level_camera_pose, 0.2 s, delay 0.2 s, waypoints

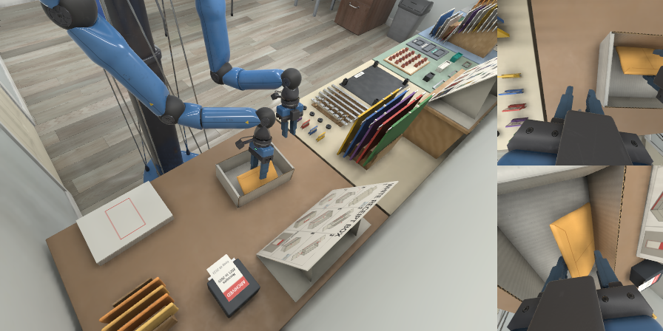R 99 841 578, -1 93 -37, 51 -31 -80, 52. L 221 782 738, 13 95 -28, -90 0 -43, 28. Base. Camera 914, 6 81 58, 100 -7 0
R525710394499593463551469420052 L555695434513595472410500457028 B500500500

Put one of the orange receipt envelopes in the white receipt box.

R523721396491596475553483417076 L555696434513595472410500457028 B499500500
